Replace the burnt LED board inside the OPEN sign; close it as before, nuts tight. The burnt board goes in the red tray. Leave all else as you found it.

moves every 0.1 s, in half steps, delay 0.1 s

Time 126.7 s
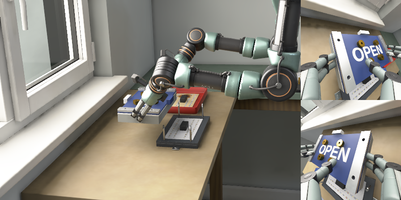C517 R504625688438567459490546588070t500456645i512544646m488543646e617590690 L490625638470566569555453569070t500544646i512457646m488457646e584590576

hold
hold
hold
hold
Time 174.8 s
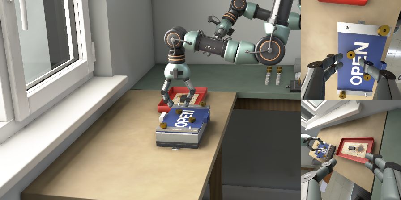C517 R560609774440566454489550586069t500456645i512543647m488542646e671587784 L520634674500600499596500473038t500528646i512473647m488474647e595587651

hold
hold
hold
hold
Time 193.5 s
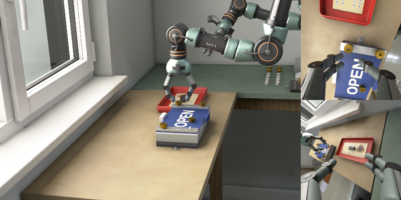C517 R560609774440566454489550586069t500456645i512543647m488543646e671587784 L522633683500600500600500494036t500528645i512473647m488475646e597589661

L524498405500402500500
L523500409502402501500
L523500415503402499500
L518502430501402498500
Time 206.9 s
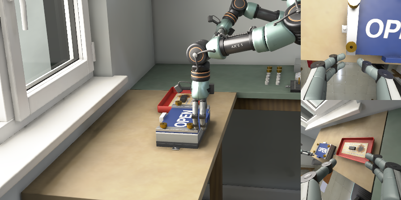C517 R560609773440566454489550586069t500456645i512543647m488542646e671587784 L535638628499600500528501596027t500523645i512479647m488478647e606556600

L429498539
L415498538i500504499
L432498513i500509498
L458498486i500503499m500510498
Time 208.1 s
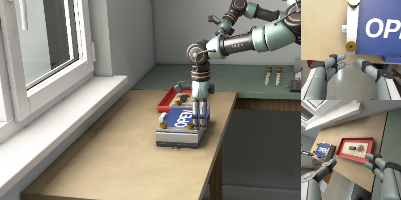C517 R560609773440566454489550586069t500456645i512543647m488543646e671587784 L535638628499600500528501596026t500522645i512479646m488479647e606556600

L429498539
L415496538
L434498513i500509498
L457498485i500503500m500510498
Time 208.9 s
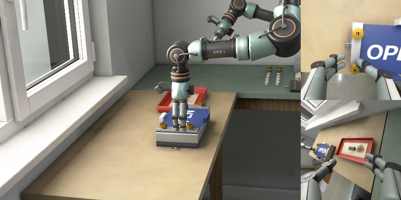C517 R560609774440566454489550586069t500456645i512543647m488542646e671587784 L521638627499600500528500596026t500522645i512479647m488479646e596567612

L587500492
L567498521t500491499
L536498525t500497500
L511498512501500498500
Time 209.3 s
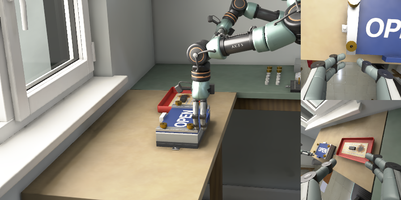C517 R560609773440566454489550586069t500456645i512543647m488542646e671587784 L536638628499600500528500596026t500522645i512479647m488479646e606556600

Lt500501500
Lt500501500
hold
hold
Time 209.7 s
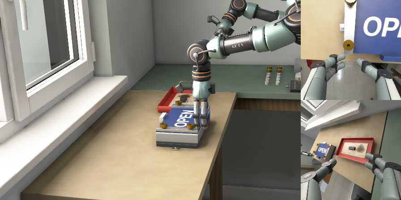C517 R559609773440566454489550586069t500456645i512543647m488542646e671587784 L536638629500600500528500596027t500523646i512479647m488479646e606556600

L480498514
L453498530
L429498539
L415498538
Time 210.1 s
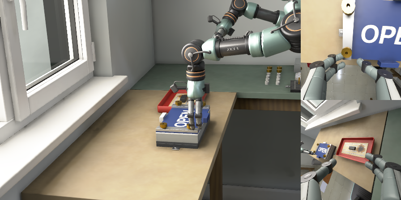C517 R560609773440566455489550586069t500456645i512543647m488542646e671587784 L530638631500600499527500596030t500523646i512472648m488479646e604563605

L432498513i500509498
L458498486i500503499m500510499
L493498464m500504500
L525496458
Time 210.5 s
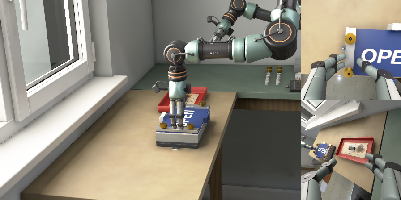C517 R559609774440566454490550586069t500456645i512543647m488542646e671587784 L517638632501600500528500596027t500523646i512479647m488478647e595571616

L561498458i500499500
L584498466
L587500492t500496499
L562498523t500490498
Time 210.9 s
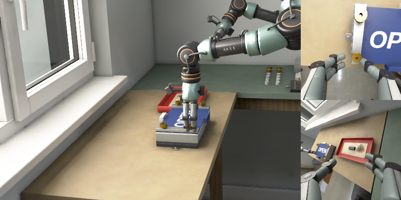C517 R560609774440566454489550586069t500456645i512543647m488543646e671587784 L530638625500600499527500596032t500527646i512479647m488479647e602560604

L512498540t500497499
L463498540
L431498542500500500500
L417498537i500504499
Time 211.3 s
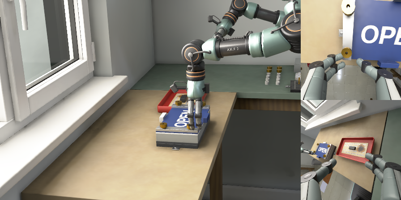C517 R560609773440566454489550586069t500456645i512543647m488542646e671587784 L530638632500600499527501596030t500522645i512471648m488479647e604563606

L432498513i500510498
L457498485i500504500m500510498
L492498463i500501500
L525496458m500501499
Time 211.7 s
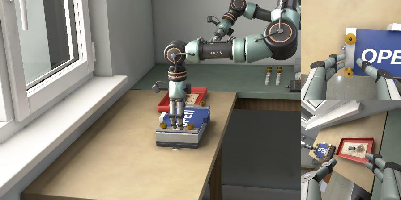C517 R559609774440566454489550586069t500456645i512543647m488542646e671587784 L517638632500600500527500596026t500522645i512479647m488478647e595571616

L561498458
L583498467
L587502492
L562500522t500491499
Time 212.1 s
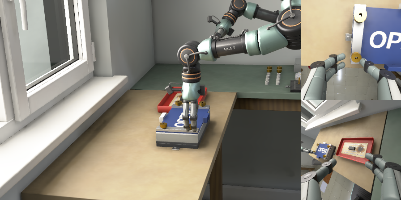C517 R560609774440566454489550586069t500456645i512543647m488542646e671587784 L531638625499600500527500596029t500525646i512479647m488479646e604557601

L513498541t500497500
L462498542t500499500
L429498541
L415496538t500501500
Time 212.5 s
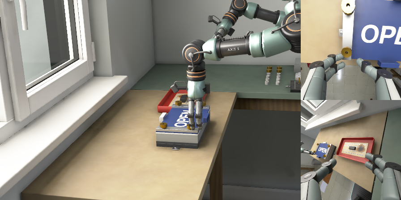C517 R560609773440566454489550586069t500456645i512543647m488542646e671587784 L530638631500600499527501596030t500522645i512471648m488479646e605563605

L432498513i500510498
L454496486i500504499m500510499
L492498463i500501500
L523496457m500502500
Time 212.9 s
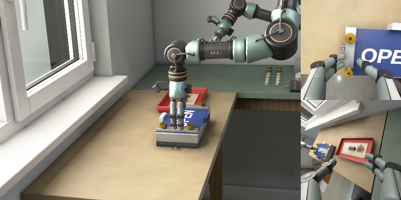C517 R559609774440566454489550586069t500456645i512543647m488542646e671587784 L517638632500600500527500596027t500523645i512479646m488478647e595571616

L559498457
L584498466
L591502493
L569502520t500491498
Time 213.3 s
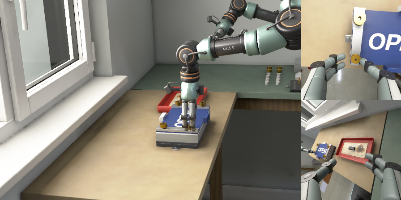C517 R559609774440566454489550586069t500456645i512543647m488543646e671587784 L529638625500600500527500596032t500528646i512479647m488479647e601560604

L514500539t500496499
L466500537t500499500
L451498515
L458496494
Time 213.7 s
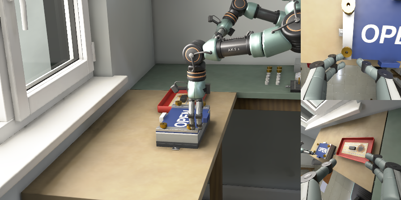C517 R560609773440566454489550586069t500456645i512543647m488542646e671587784 L531639631500600500527500596029t500522645i512473648m488479647e605563605

L476498490i500506498
Li500503499
Li500501500
hold
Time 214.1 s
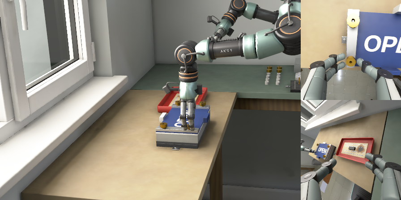C517 R559609773440566454489550586069t500456645i512543647m488542646e671587784 L526638630500600500527500596027t500523645i512479646m488479647e601565608

hold
hold
L500498500
hold
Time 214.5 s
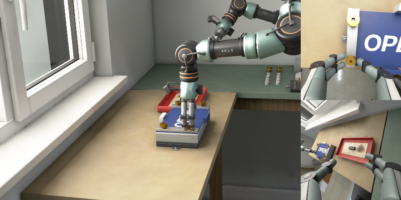C517 R560609773440566454489550586069t500456645i512543647m488542646e671587784 L526638630500600500528500596027t500523645i512479647m488479647e601565608

hold
L502496501
hold
L502498501
Lt500495500i500505500m500505500
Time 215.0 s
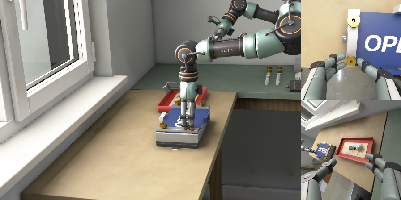C517 R560609773440566454489550586069t500456645i512543647m488542646e671587784 L526638629500600500528500596027t500523645i512479647m488479647e601565608

L502498501500502500500
L504498501500504500500t500495500i500505500m500505500
L504498501500504500500t500501500i500505500m500505500
L503498499500526500500i500505500m500505500
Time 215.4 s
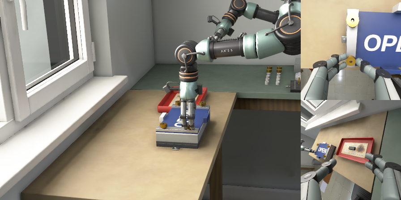C517 R560609773440566454489550586069t500456645i512543647m488542646e671587784 L526638630500600500529500596019t500520646i512483647m488483647e601565608

L503498499500568500500i500505500m500501500
L502498501500598500500i500503500m500499500
L501498503500606500500t500493498i500504498m500503498
L503498503499608502500t500488496i500507496m500508497
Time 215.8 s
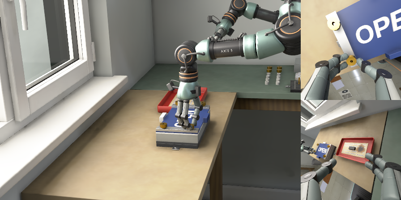C517 R560609773440566454489550586069t500456645i512543647m488542646e671587784 L526638629500600500574500567020t500522646i512486647m488485647e601565608

L504498501499608502500t500485494i500510495m500511496
L502498501500608500500t500489496i500509497m500508498
L502496501500608500500t500491497i500509497m500505498
L501496503500592500500t500490497i500511497m500504499
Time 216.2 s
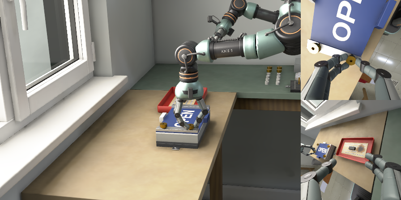C517 R560609773440566454489550586069t500456645i512543647m488542646e671587784 L526639629500600500600500491014t500519645i512485647m488490645e601565608

L501498503500486500500t500489496i500513495
Li500515494
Lt500488496
hold
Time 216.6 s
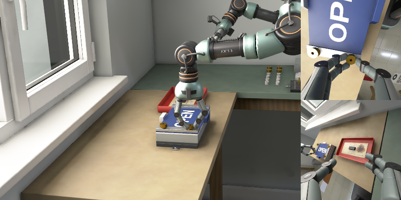C517 R560609773440566454489550586069t500456645i512543647m488542646e671587784 L526639629500600500599500487014t500519645i512485647m488490645e601565608

hold
L503498503500498500500t500490497i500511496
L503498503500496500500t500496499i500504499m500501500
L503498503500494500500t500501500i500499500m500499500
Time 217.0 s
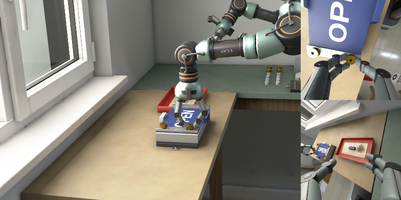C517 R560609773440566454489550586069t500456645i512543647m488542646e671587784 L526639629500600500599500487014t500519645i512484647m488490645e601565608

L503494503t500502500i500498500m500498500
L501474503t500503500i500497500m500497500
L501450503t500504500i500496500m500496500
L503432503t500511500i500488500m500484501
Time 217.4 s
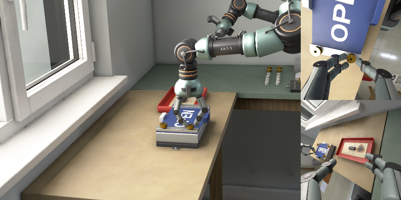C517 R560609773440566454489550586069t500456645i512543647m488542646e671587784 L525635629500600500599500489019t500521645i512482647m488488646e601563607

L502424505t500519500i500481500m500476501
L501416509500502500500t500515500m500478501
L501414511i500489499m500486500
L501426511500502500500
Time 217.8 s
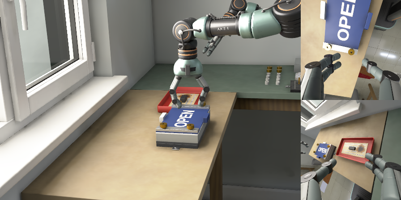C517 R560609773440566454489550586069t500456645i512543647m488542646e671587784 L525618630500600500599500488055t500538646i512465647m488466647e597550598

L501444509
L502470505
L503488503m500499500
hold
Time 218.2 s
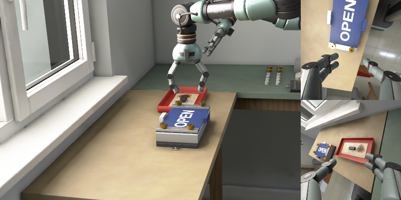C517 R560609773440566454489550586069t500456645i512543647m488542646e671587784 L525609632500600499599500488059t500539646i512462646m488463647e593536593

hold
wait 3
L504496501
hold
hold
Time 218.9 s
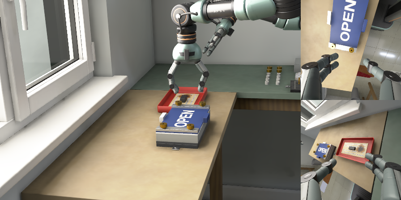C517 R560609773440566454489550586069t500456645i512543647m488543646e671587784 L525608632500600500599500488060t500539646i512462646m488462647e593536592

hold
hold
hold
hold
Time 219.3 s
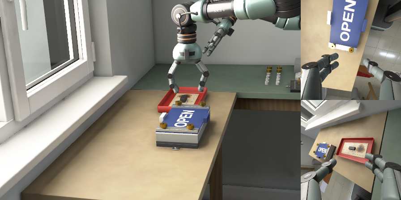C517 R560609773440566454489550586069t500456645i512543647m488542646e671587784 L525608632500600500599500488060t500539646i512462646m488462647e593536592

hold
hold
hold
hold
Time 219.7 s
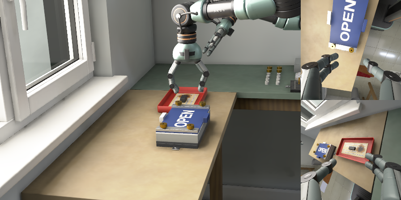C517 R560609773440566454489550586069t500456645i512543647m488542646e671587784 L525608632500600500599500488060t500539646i512462646m488462647e593536592

done
